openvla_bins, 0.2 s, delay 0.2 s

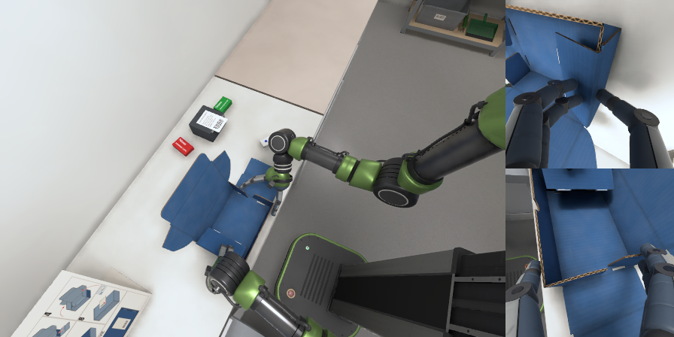R 23 111 861, -57 69 45, -75 -66 5, 126, tips 0 -75 146, 12 74 147, -12 75 146. L -103 290 780, -9 -9 99, -41 91 5, 21, tips 0 17 144, 12 -24 146, -12 -17 146. Base. Camera 903, -4 -42 -91

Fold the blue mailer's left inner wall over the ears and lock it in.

125 130 131 125 130 127 255 128 128 128 128 128 128 128 128 128 128 128 128 128 128 128 11 128 128 128 128 128 128 128 128 128 128 128 128
